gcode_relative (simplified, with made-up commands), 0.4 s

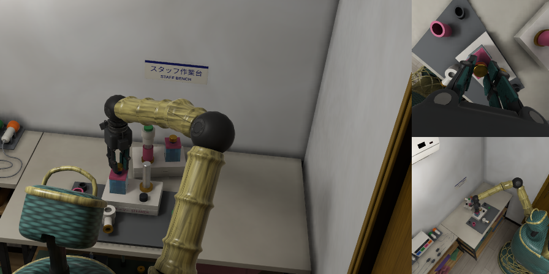R 747 -46 173, 0 0 -100, 52 -86 0, 27. Camera -860 -258 1481, 81 -4 -59, 0 -100 7

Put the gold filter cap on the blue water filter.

G91 G1 X-0.4 Y-0.4 Z-10.5 A0.0 B0.0 C0.0 S17.0
